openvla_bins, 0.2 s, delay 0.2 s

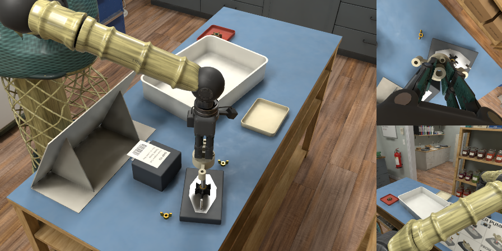R 46 67 1169, -1 74 68, -10 67 -73, 23. Base. Camera 989, 0 -75 -67

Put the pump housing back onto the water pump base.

128 142 133 128 128 128 0 128 128 128
